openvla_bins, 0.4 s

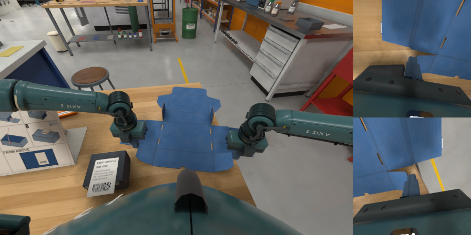R 220 142 527, -1 68 73, 99 9 -7, 0. L -161 107 559, 2 69 72, 99 7 -9, 0. Base. Head 4 47. Camera 529, 0 -68 -73

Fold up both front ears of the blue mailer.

137 145 145 131 108 146 0 119 144 146 126 147 109 0 128 128 128 128 128
